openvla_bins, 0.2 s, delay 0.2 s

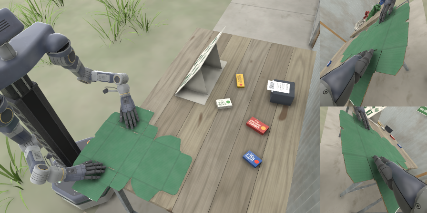R -373 354 1227, 21 59 78, 90 -43 8, 32, tips 56 104 75, 27 145 95, 3 157 98, -18 145 95, -40 121 88. L -187 69 1445, 13 74 66, -22 -63 75, 30, tips 55 -104 74, 27 -144 97, 3 -155 100, -18 -145 98, -40 -121 88. Base. Camera 1922, -9 -64 -76

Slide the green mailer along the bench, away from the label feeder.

134 123 106 129 129 124 59 128 128 128 129 128 128 128 126 130 128 128 128 128 128 128 117 117 114 129 131 131 66 128 128 128 128 127 127 128 130 130 128 127 127 128 128 128 128 128 128
